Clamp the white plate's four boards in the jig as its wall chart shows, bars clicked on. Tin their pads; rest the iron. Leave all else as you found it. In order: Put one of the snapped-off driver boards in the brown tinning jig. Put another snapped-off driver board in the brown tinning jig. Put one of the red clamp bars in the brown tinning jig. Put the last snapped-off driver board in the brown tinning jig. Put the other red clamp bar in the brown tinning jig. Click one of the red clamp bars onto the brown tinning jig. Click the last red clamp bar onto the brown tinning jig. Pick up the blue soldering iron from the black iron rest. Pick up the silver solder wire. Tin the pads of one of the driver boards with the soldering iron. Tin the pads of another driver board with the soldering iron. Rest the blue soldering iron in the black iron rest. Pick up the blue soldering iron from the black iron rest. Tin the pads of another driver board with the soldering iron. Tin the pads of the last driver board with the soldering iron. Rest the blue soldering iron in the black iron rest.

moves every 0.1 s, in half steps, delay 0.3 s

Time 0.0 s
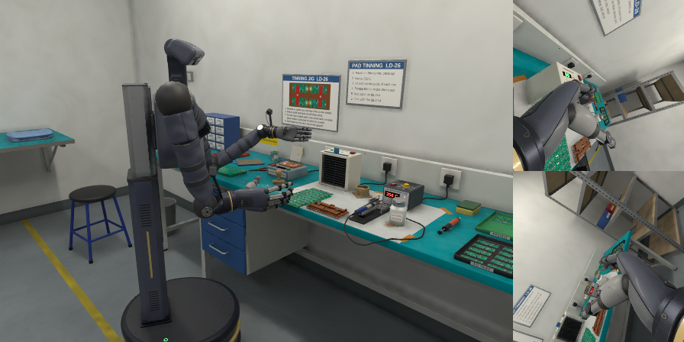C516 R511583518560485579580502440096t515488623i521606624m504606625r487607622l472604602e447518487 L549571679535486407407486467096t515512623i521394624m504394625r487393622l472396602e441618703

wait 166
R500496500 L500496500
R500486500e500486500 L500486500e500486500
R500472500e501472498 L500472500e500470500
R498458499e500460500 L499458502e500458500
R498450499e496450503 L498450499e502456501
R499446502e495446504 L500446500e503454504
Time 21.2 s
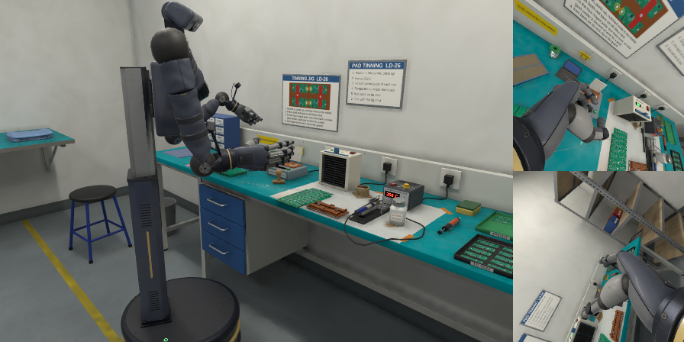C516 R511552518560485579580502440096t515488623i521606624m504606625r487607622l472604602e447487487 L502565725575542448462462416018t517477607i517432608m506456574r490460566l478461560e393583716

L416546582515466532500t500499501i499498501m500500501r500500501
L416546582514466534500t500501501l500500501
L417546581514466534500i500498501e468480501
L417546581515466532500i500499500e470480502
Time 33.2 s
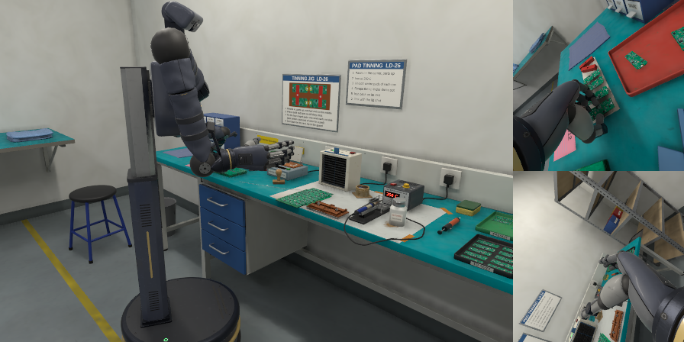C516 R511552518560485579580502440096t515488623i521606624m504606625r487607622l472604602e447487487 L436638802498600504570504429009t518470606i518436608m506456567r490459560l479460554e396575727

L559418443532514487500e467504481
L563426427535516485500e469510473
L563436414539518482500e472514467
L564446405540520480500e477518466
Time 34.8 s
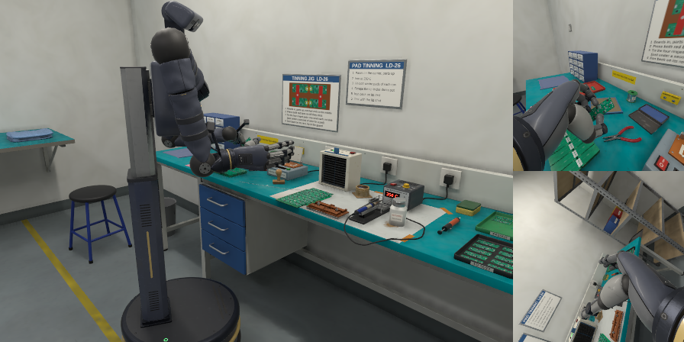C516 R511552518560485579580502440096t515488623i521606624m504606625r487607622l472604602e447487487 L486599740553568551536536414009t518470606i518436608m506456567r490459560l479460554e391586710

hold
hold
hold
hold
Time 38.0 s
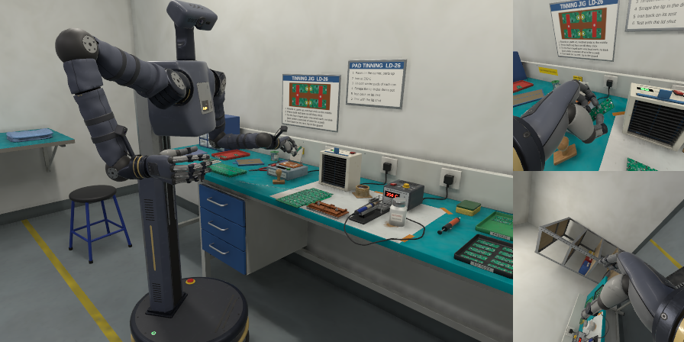C516 R462552482591485539540502408096t515488623i521606624m504606625r487607622l472604602e390487486 L549599684573567515486536408009t517470606i518436608m506456567r490459560l479460554e451586707

L541512391495526513500e556520448
L546514386496526516500e559518439
L549520386498526521500e564514430
L549524386499524527500e570508422
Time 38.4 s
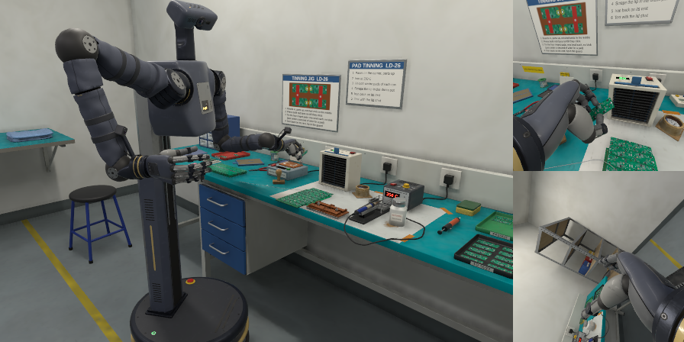C516 R462552482591485539540502408096t515488623i521606624m504606625r487607622l472604602e390487486 L555601667569572504472532410009t517470606i518436608m506456567r490459560l479460554e457590700

L550530386503522533500e577502414
L554534388505520539500e581492405
L558536390506518539500e582482399
L555540391508518540500e580470395
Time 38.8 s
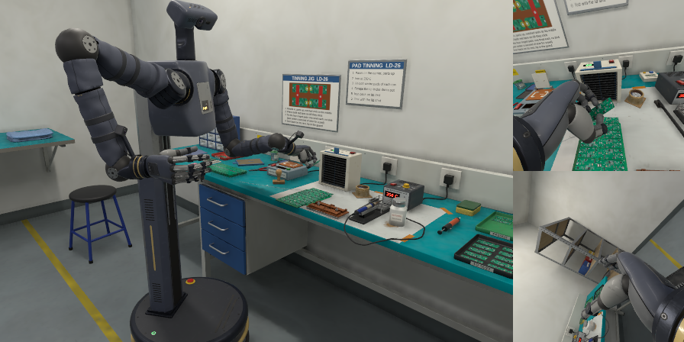C516 R462552482591485539540502408096t515488623i521606624m504606625r487607622l472604602e390487486 L564606642556583492451525416009t517470606i518436608m506456567r490459560l479460554e471593685

L548548392511516540500e574460394
L538556393512516538500e568450396
L524564402513514532500e565440410
L514564417514510525500e562434424
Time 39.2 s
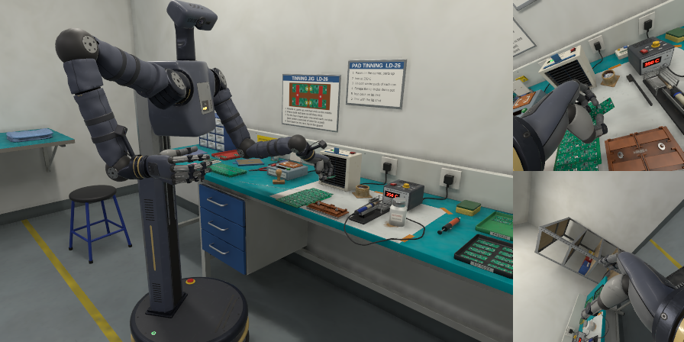C516 R462552482591485539540502408096t515488623i521606624m504606625r487607622l472604602e390487486 L575615619528596492435513425009t517470606i518436608m506456567r490459560l479460554e488589664

L509552444511506517500e547442441
L504534466507504513500e529456457
L501516485
hold
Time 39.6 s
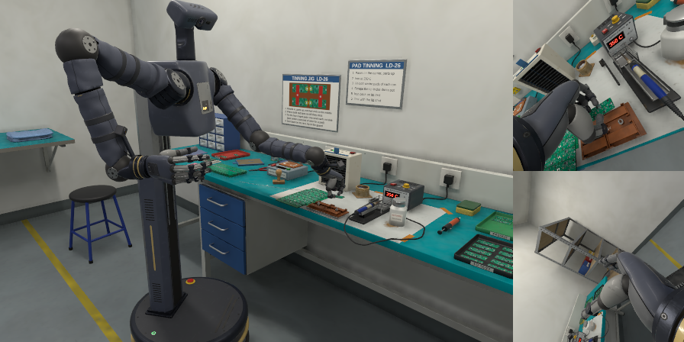C516 R462552482591485539540502408096t515488623i521606624m504606625r487607622l472604602e390487486 L579628599506600501427505432009t517470606i518436608m506456567r490459560l479460554e502577644

hold
hold
hold
hold
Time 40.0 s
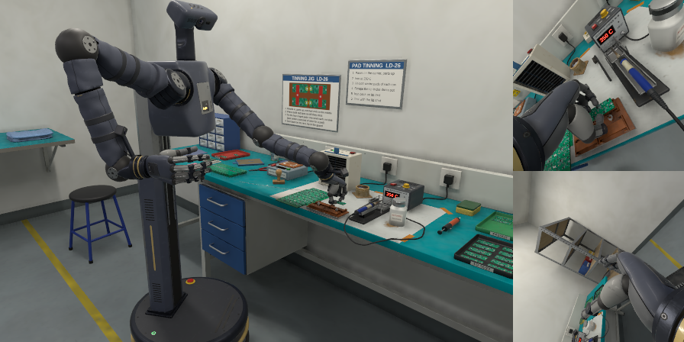C516 R462552482591485539540502408096t515488623i521606624m504606625r487607622l472604602e390487486 L580631596502600503426503433009t517470606i518436608m506456567r490459560l479460554e506571638

hold
hold
hold
hold
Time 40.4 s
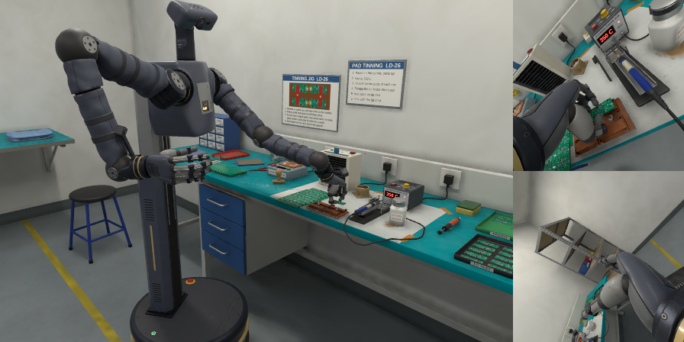C516 R462552482591485539540502408096t515488623i521606624m504606625r487607622l472604602e390487486 L580631596502600503426503433009t517470606i518436608m506456567r490459560l479460554e506571638

hold
hold
hold
hold
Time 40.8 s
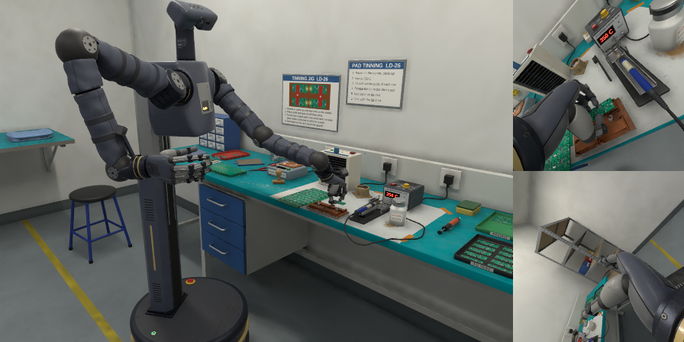C516 R462552482591485539540502408096t515488623i521606624m504606625r487607622l472604602e390487486 L580631596502600503426503433009t517470606i518436608m506456567r490459560l479460554e506571638

hold
hold
hold
hold
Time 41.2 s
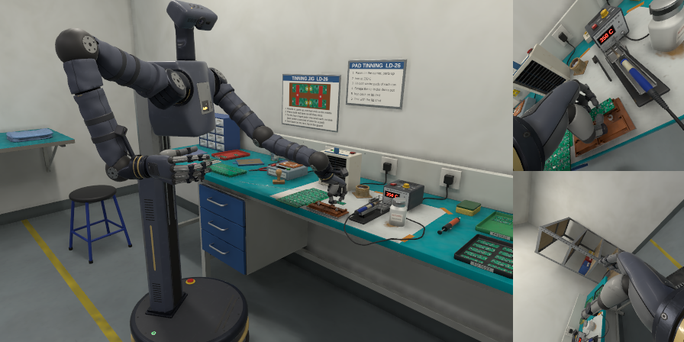C516 R462552482591485539540502408096t515488623i521606624m504606625r487607622l472604602e390487486 L580631596502600503426503433009t517470606i518436608m506456567r490459560l479460554e506571638

hold
hold
hold
hold
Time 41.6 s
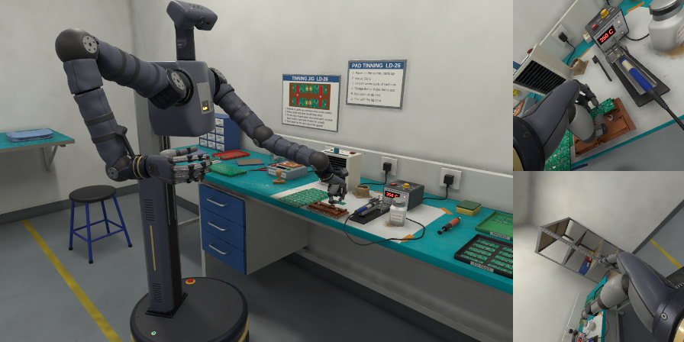C516 R462552482591485539540502408096t515488623i521606624m504606625r487607622l472604602e390487486 L580631596502600503426503433009t517470606i518436608m506456567r490459560l479460554e506571638

hold
hold
hold
hold
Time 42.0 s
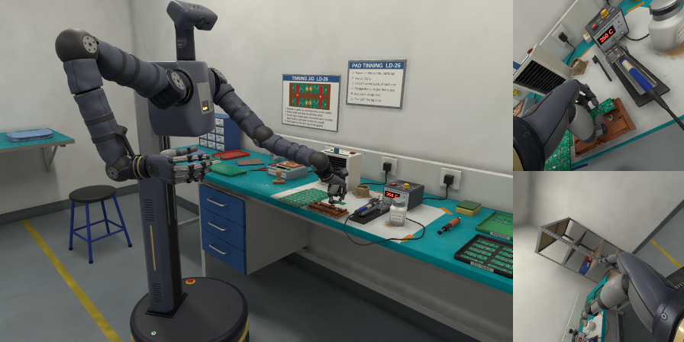C516 R462552482591485539540502408096t515488623i521606624m504606625r487607622l472604602e390487486 L580631596502600503426503433009t517470606i518436608m506456567r490459560l479460554e506571638

hold
hold
hold
hold
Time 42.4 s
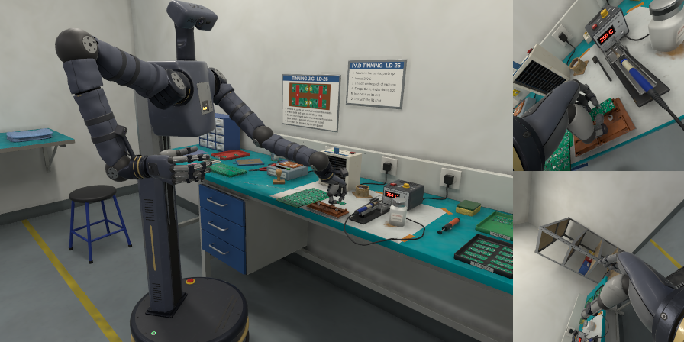C516 R462552482591485539540502408096t515488623i521606624m504606625r487607622l472604602e390487486 L580631596502600503426503433009t517470606i518436608m506456567r490459560l479460554e506571638

hold
hold
hold
L502514505500500504500e506492501
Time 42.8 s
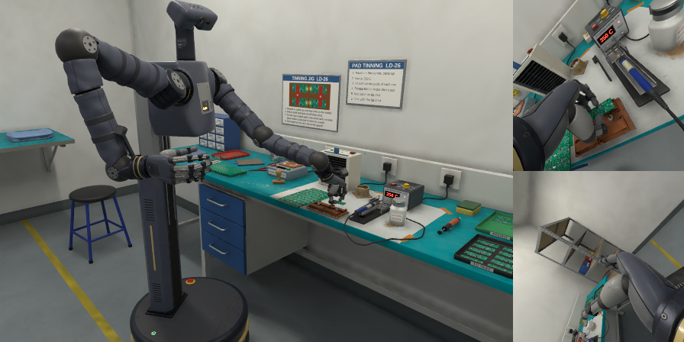C516 R462552482591485539540502408096t515488623i521606624m504606625r487607622l472604602e390487486 L580631596502600503426503433009t517470606i518436608m506456567r490459560l479460554e506571638

L503526511498500508500e513486500
L503528511498500508500e512488499
L503524508499500506500e508490497
L501518503e506492497
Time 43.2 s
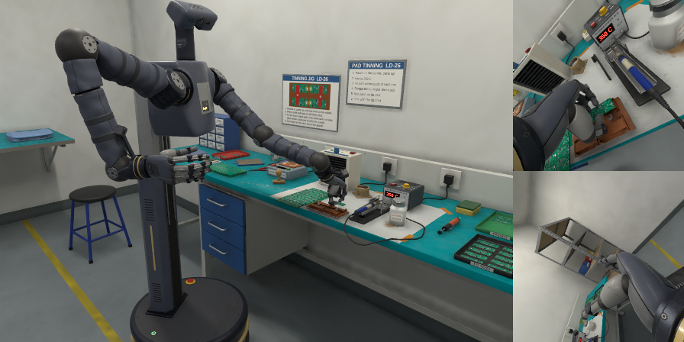C516 R462552482591485539540502408096t515488623i521606624m504606625r487607622l472604602e390487486 L580633597500600503426502433009t517470606i518436608m506456567r490459560l479460554e507570638

L499512502e504494497
L500508500e501498498
Le501498498
hold
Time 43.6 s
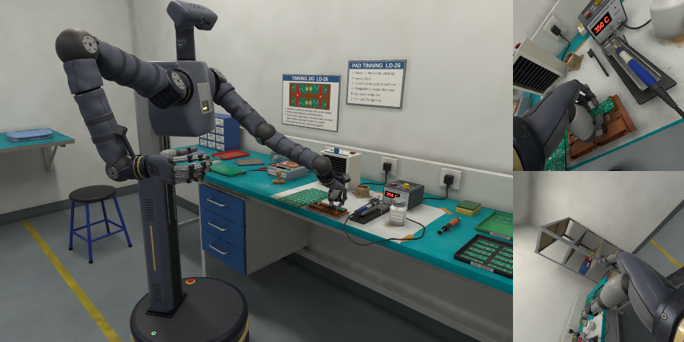C516 R462552482591485539540502408096t515488623i521606624m504606625r487607622l472604602e390487486 L580638598496600502426499433009t517470606i518436608m506456567r490459560l479460554e509568637

hold
L500502500
hold
Lt500499500i501504498m500500499r500499499
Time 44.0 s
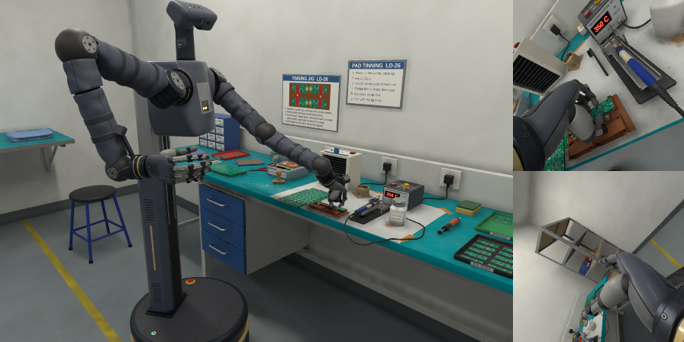C516 R461552482591485539540502408096t515488623i521606624m504606625r487607622l472604602e390487486 L580638598497600502426499433009t517470606i518436607m506456567r490459560l479460554e509567637

Li500502499
Lt500501500i500499500m500500501r500501500
Lt500502500i500498500m500500501r500501501
Lt500504501i500497500
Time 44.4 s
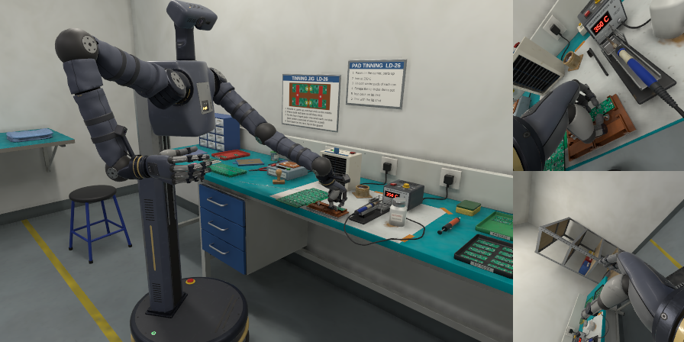C516 R462552482591485539540502408096t515488623i521606624m504606625r487607622l472604602e390487486 L580638598497600502426499433009t517470606i518436607m506456567r490459560l479460554e509567637

Lt500503500
hold
L500486500
L501466503e512498524
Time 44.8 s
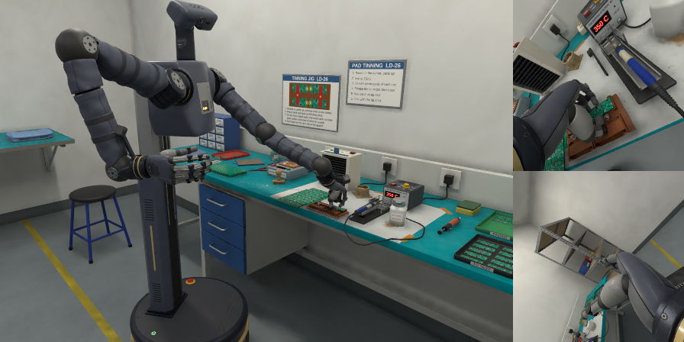C516 R462552482591485539540502408096t515488623i521606624m504606625r487607622l472604602e390487486 L580638598497600502426499433012t517472606i518434607m506456567r490460560l479460554e509567637

L503454524497496494500m500500502r500500502l500500502e515508558
L503450551494492486500m500500504l500501504e508524588
L501448580493490478500m500500505r500500502l500501504
L499440601492486473500i500499500m500500504r500500502
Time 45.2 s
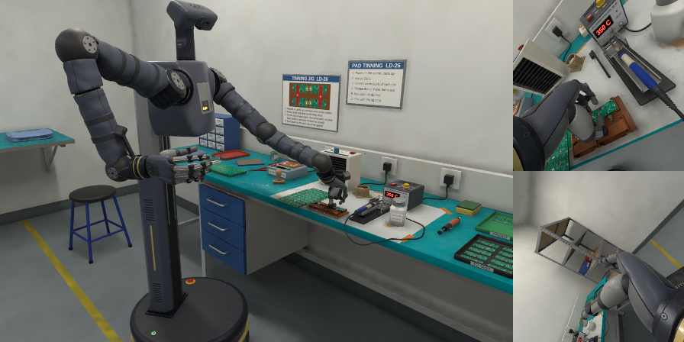C516 R462552481591485539540502408096t515488623i521606624m504606625r487607622l472604602e390487486 L580634599497600501426499433014t517474606i518433607m506456568r490460560l479460554e510567639

L492440613491484470500r500500502l500500502
L481448619492482469500r500500502
L469458619494482468500m500500501r500500502l501500501
L459464621499480468500
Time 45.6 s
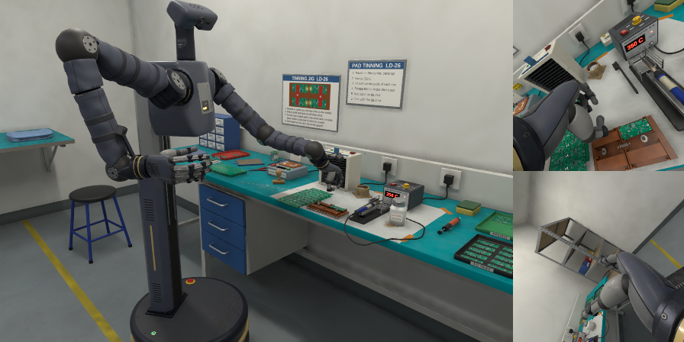C516 R462552482591485539540502408096t515488623i521606624m504606625r487607622l472604602e390487486 L581622616514599496433507426014t517474606i518433607m506456573r490460563l478461558e510573661

L453468620501480469500
L452470617501480469500
L449472618502480470500
L449474618501480471500e442478594
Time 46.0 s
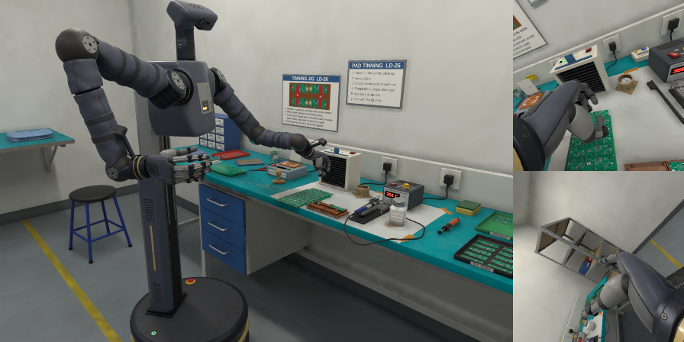C516 R462552482591485539540502408096t515488623i521606624m504606625r487607622l472604602e390487486 L574612641537593496446519418014t517474606i518432607m506456574r490460565l479461560e501578687

L447478614502478474500e446470587
L445480613505476478500e446466578
L442484612508476481500e448462570
L440486611507474486500
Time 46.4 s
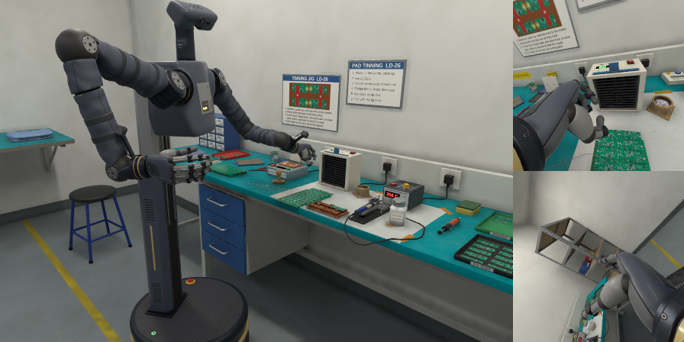C516 R462552482591485539540502408096t515488623i521606624m504606625r487607622l472604602e390487486 L564606666557582503463529412014t517474606i518432607m506456574r490460566l479461560e487576708

L436488609508474489500e438472549
L434492608511472492500e420488537
L431494606509470496500e407500523
L430496603508470497500e399506512
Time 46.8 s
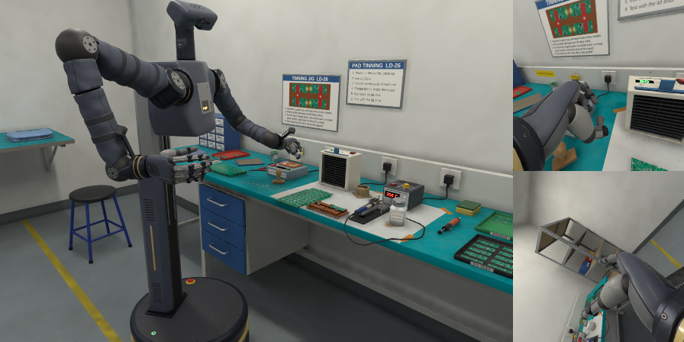C516 R462552482591485539540502408096t515488623i521606624m504606625r487607622l472604602e390487486 L552602690565574518483536408014t517474606i518432607m506456574r490460566l479461560e476567724

L430498603509470500500e391510501
L427500604508470502500e385514487
L425502605505470503500e382518472
L421504603504470505500e393510471
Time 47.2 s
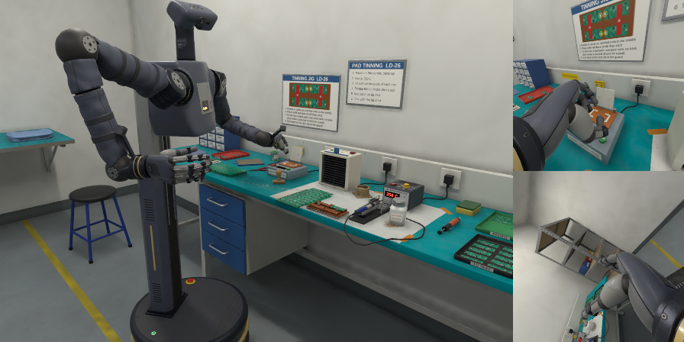C516 R462552482591485539540502408096t515488623i521606624m504606625r487607622l472604602e390487486 L537601713562570535503542409014t517474606i518432607m506456574r490460566l479461560e457565730

L419506602503470508500
L418508600502470510500
L419512598499470511500e435488482
L417514599494470511500e436494476
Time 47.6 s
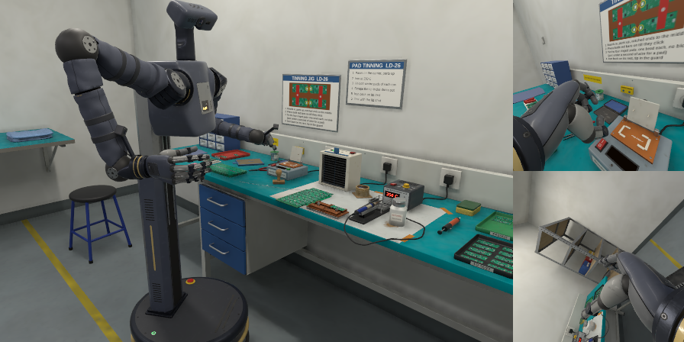C516 R462552482591485539540502408096t515488623i521606624m504606625r487607622l472604602e390487486 L521600735551571549520545413014t517474606i518432607m506456574r490460566l479461560e434567727

L413514597492472511500e444486482
L412516594489474512500e448492475
L411520591485474512500e451500465
L409524588481476510500e457512457
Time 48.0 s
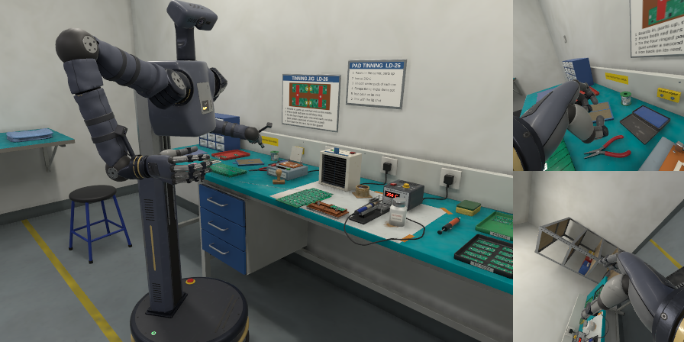C516 R462552482591485539540502408096t515488623i521606624m504606625r487607622l472604602e390487486 L504603756535575556534545418014t517474606i518432607m506456574r490460566l479461560e419563724

L406526584477478510500e465514459
L404530583474478511500e476514467
L404530583472480510500e491516475
L404532580470480509500e498508490
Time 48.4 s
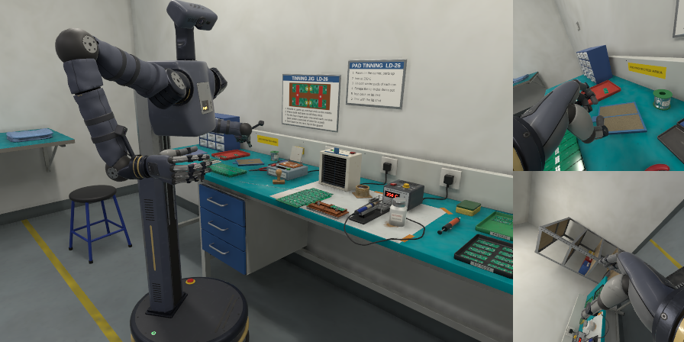C516 R462552482591485539540502408096t515488623i521606624m504606625r487607622l472604602e390487486 L484607776519584551545538420014t517474606i518432607m506456574r490460566l479461560e409563717

L403536578470480509500
L404538576471480508500e514502512
L400546565471480508500e517504511
L398554553472482506500
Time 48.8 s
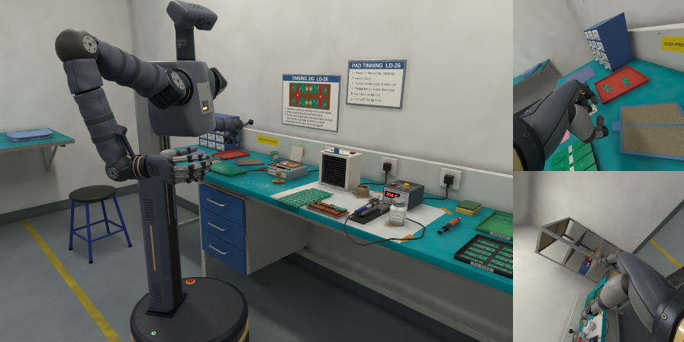C516 R462552482591485539540502408096t515488623i521606624m504606625r487607622l472604602e390487486 L463614793507594534555525420014t517474606i518432607m506456574r490460566l479461560e406565712

L403558539476484503500
L409558527478486502500
L430548517485490503500
L453534512490492502500
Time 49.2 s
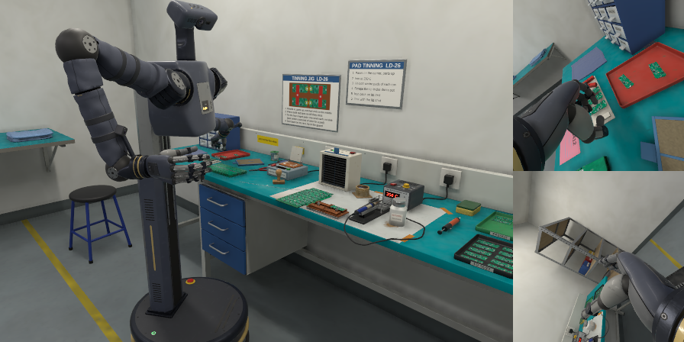C516 R462552482591485539540502408096t515488623i521606624m504606625r487607622l472604602e390487486 L441624805499599513565511425014t517474606i518432607m506456574r490460566l479461560e409564716

L477518506
L490506502
L498500499499500502500
hold
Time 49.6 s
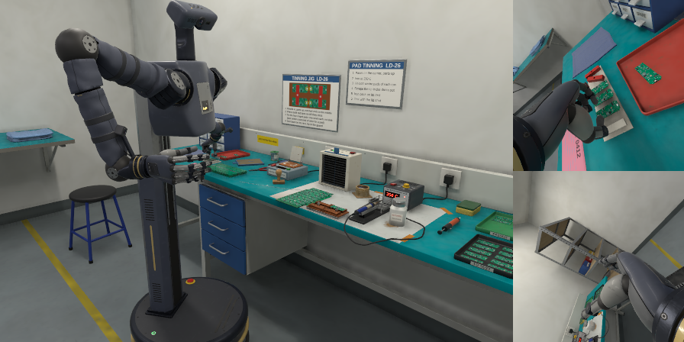C516 R462552482591485539540502408096t515488623i521606624m504606625r487607622l472604602e390487486 L428634808498600503570503429014t517474606i518432607m506456574r490460566l479461560e412564718

L502500501500500500500
hold
hold
L506512505
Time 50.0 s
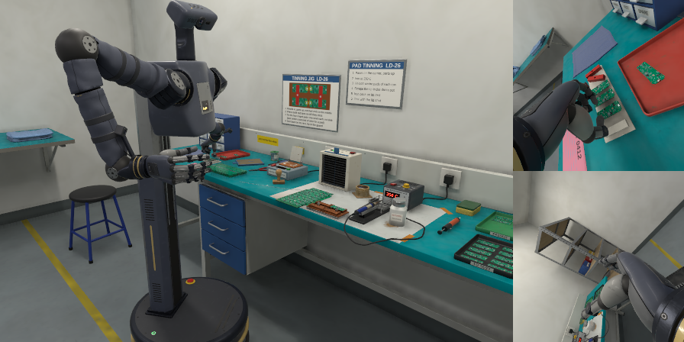C516 R462552482591485539540502408096t515488623i521606624m504606625r487607622l472604602e390487486 L427634808497600502570504429014t517474606i518432607m506456574r490460566l479461560e412564719

L514524512
L517528516
L511522513
L506518505
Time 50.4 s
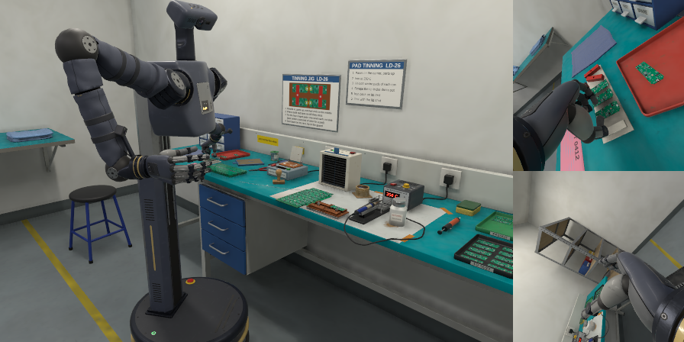C516 R462552482591485539540502408096t515488623i521606624m504606625r487607622l472604602e390487486 L428636809498600502570503429014t517474606i518432607m506456574r490460566l479461560e413564719

L502514501
L501508498
hold
Lt500497501i500504501
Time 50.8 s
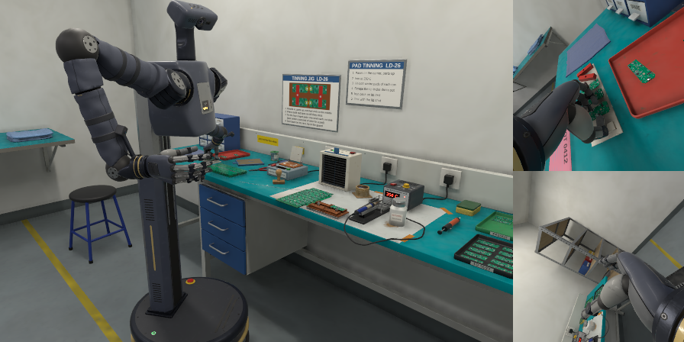C516 R462552482591485539540502408096t515488623i521606624m504606625r487607622l472604602e390487486 L431640811497600502570503429014t517474606i518432607m506456574r490460566l479461560e419566721

Lt500496501
Li500505500
Lt500497500
L497504501t500501499i500502499
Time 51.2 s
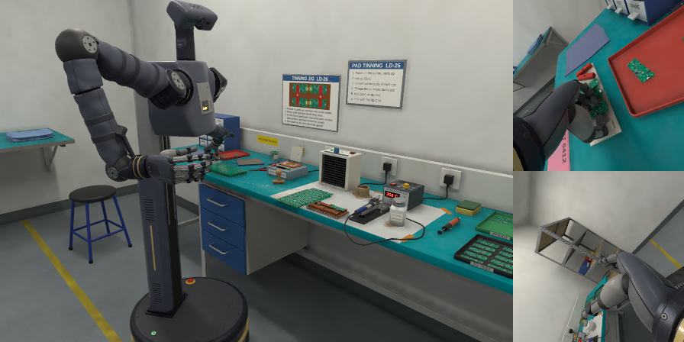C516 R462552482591485539540502408096t515488623i521606624m504606625r487607622l472604602e390487486 L431641811498600502570503429012t517472606i518434608m506456574r490460566l479461560e419566721

Lt501498499i501504498m500500498r500500499l500500498
Lm500500497r500500497
Lt501496499i501504499m500500497l500500497
Lt500497499m500500497r500500497
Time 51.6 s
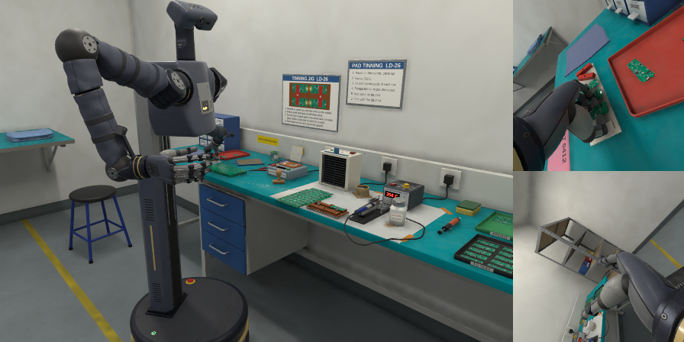C516 R462552482591485539540502408096t515488623i521606624m504606625r487607622l472604602e390487486 L431641811498600502570503429010t517472606i518436608m506456574r490460565l479461560e419566721

Lm500500497r500500497l500500498
hold
Lm500500497r499499498l500499498
hold
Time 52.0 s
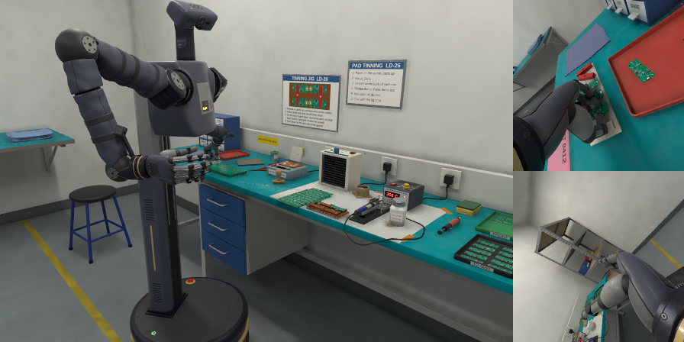C516 R462552481591485539540502408096t515488623i521606624m504606625r487607622l472604602e390487486 L431641811497600502570504429010t518471606i518436608m506456570r491460562l479461556e419566721

hold
hold
hold
hold
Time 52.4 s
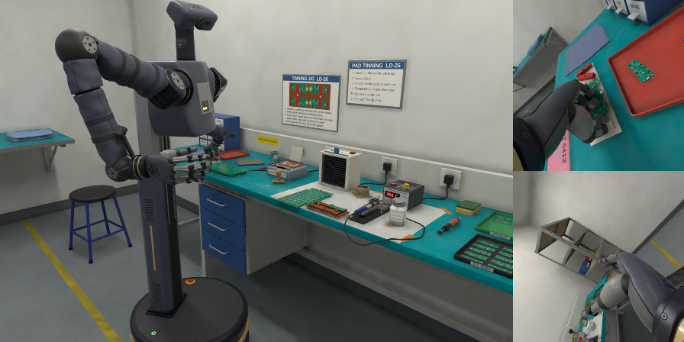C516 R462552482591485539540502408096t515488623i521606624m504606625r487607622l472604602e390487486 L431641811497600503570504429009t518471606i518436608m507456567r490459560l478460554e419566721

hold
hold
hold
hold
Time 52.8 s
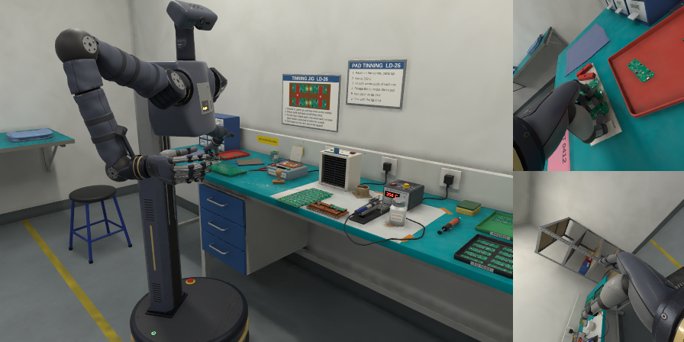C516 R462552482591485539540502408096t515488623i521606624m504606625r487607622l472604602e390487486 L431641811497600503570504429009t518471606i518436608m507456566r490459560l478460554e419566721

L500494500
L503484499
L513474498503502499500
L527468492508504497500e477494492
